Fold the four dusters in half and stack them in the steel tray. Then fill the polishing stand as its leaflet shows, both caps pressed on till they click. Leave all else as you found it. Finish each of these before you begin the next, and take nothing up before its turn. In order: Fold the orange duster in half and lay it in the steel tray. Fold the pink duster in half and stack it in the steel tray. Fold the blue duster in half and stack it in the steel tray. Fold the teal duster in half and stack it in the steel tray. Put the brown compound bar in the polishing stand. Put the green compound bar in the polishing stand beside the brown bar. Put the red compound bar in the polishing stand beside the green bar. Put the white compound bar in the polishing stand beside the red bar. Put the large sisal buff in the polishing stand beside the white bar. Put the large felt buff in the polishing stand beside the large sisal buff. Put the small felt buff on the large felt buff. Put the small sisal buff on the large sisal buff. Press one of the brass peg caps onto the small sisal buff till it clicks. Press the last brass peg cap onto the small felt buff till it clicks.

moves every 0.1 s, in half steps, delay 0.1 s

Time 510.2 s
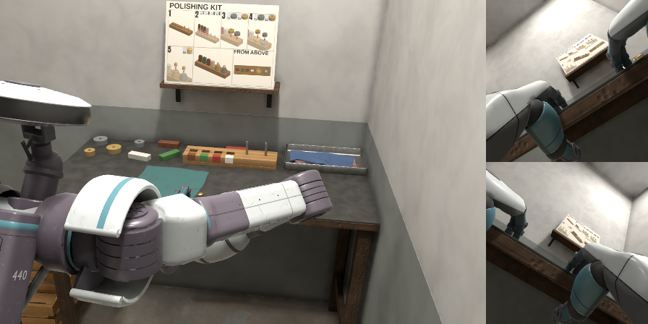C525 R455701582510548587506412547084t521506653i530610655m506611654e545640504 L409701591509547588495588453084t521495653i529390654m505390654e290671539

R500512500 L500514500
R500510500 L500510500
R500508500 L499508502i501500501
R501504503500500500500 L499504502i501502501
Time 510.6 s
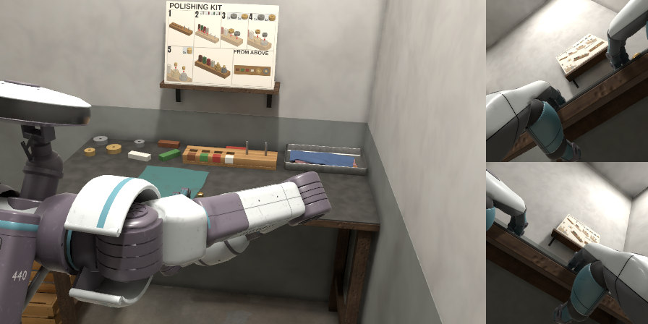C525 R455703582510547588506412547086t521506653i530612655m505612654e545642504 L408702591509547588495589454086t521495653i529388654m505388654e290673539

Ri500498500m500497500 Lm501502500
Ri500497500
Li500503500
R500504500i500497500m501497501 Lm500503500
Rm501497501 Li500504500
Ri500497500m501496501 Lm500504500
R501504503 Li500504500
Ri500496500 Li500504500
Rm500495500 Li500504500
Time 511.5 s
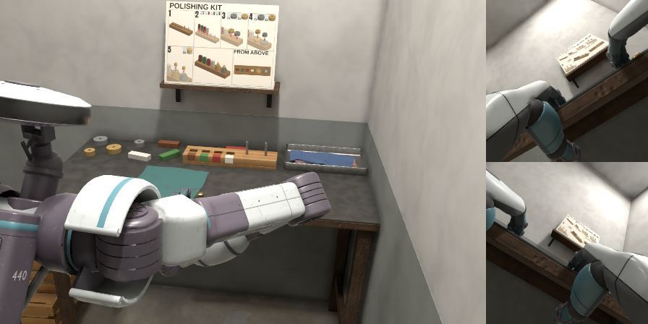C525 R455703582510547588506412546085t521506653i530611654m506611655e544642504 L408702591509546588495589454085t521495653i530389654m506389654e290673539

Li500505500
R500504500 L499506497
R497504496m500495500 L498504495m500504501
R496504494m500495499 L497504489
R497504492i500496501 L496504487
R497502489 L496504487i499506501
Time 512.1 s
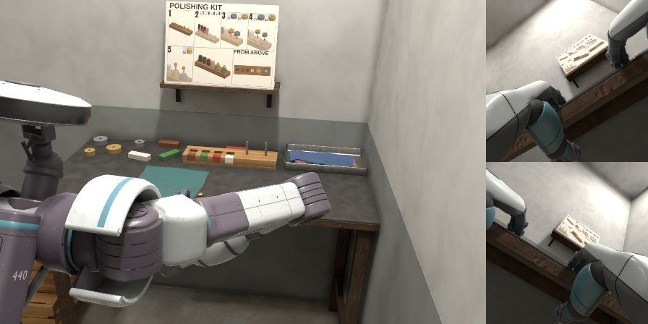C525 R455703581510547588506412547085t521506653i530611654m506612655e544642504 L408702590509547588495588454086t521495653i530389654m506388655e289673538

R497502489m500494499 L496504487m500506499
R497504489 L496504487
R496504491 L496504487
R496502491 L497504487i500506500m499505499
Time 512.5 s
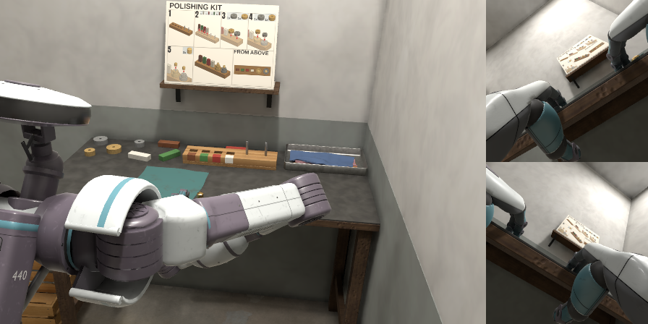C525 R454703580510547588506412547085t521506653i530611655m506611654e545642504 L407702587509547588495588454085t521495653i530389655m506389655e288673537

R497502489 L497504487
R497504489 L497504485
R498504490m500495500 L497504485
R496502491i500496500 L496504487
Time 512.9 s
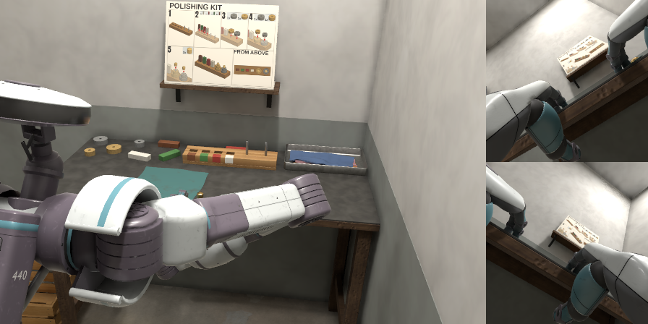C525 R453703578510547588506412547084t521506653i530611655m506610654e544643504 L407702585509547588495588454084t521495653i530390655m505390654e288674537

R496502491 L497504487
R497504489 L496504487
R497504489 L497502485m501505500
R497502489i500497500 L497504485
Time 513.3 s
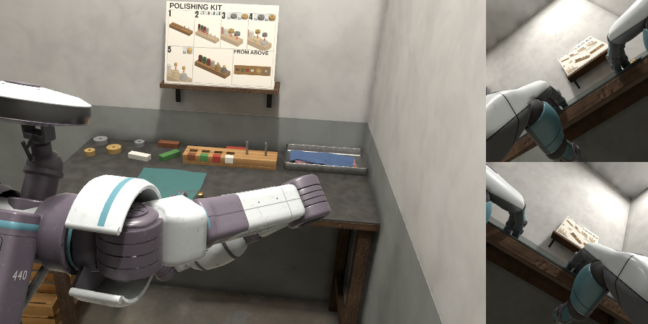C525 R453703576510547588506412547084t521506653i530610655m506610654e544643504 L406702583509547588495588454084t521495653i530390655m505390654e287675536

R497504489 L496504487m501504500
R497504489i500497499 L496504487
R496504491m500497500 L497504487
R497504492 L498504490
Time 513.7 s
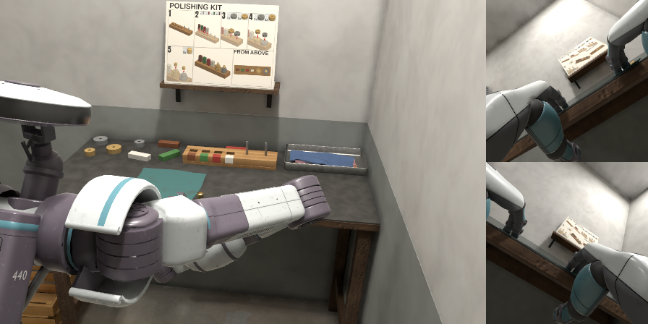C525 R452703574510547588506412547084t521506653i530610654m506609654e544644504 L405702580509547588495588454084t521495653i530390655m506390655e286675535

Lm500503499
Li500504500
Ri500498501 L499502497
Lm499503500
Rm501497499
hold
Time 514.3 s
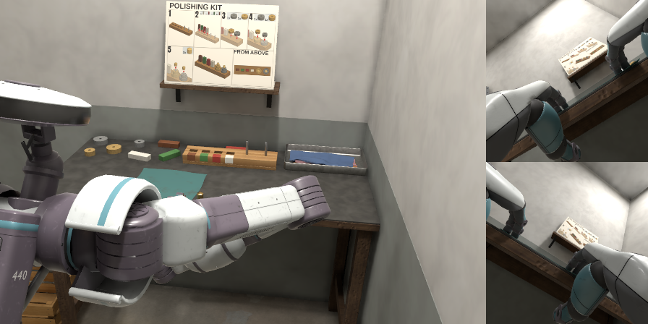C525 R452703574510547588506412547084t521506653i530610654m506610655e544644504 L405702579509547588495588453084t521495653i530390655m506390654e286676534

R500500500 L500500500
R500496500 L500496500
R501492503 L500492500m500502500
R501490503i500499500m500499500 L501490503499502497500
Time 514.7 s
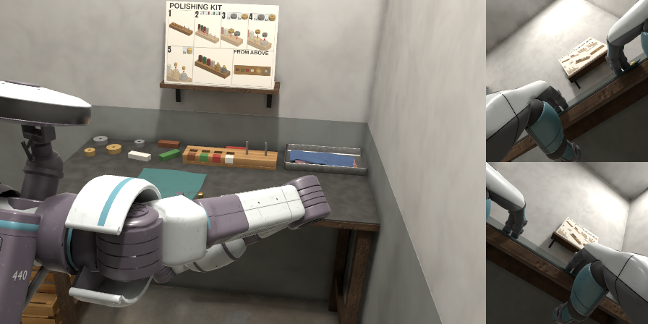C525 R452702574510547588506412547082t521506653i530608655m506608654e545644504 L405701579509547588495588453082t521495653i530392655m505392654e286676534

R501490507i500502500m499502501 L502490510i500501500m500498500
R503494513m499503501 L502494517i500497500
R502496517 L503498524i500496500
R502498519 L502498526m500499500e504490509
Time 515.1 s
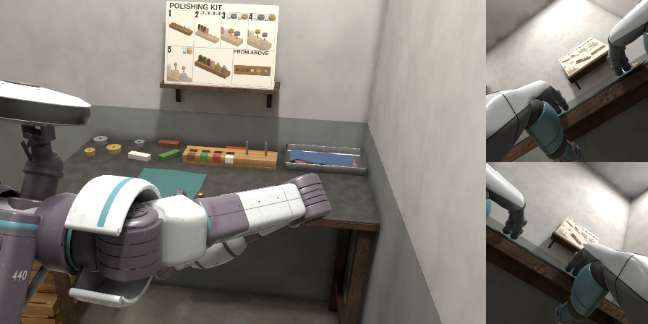C525 R452700576510547587506412547084t521506653i530610655m506610655e545643504 L405700582510547588495588453083t521495653i530392655m505391654e286675535

R501500521 L502500526e504488509
R502502519 L503502524
R502504517 L502504521
R503508513 L502506519
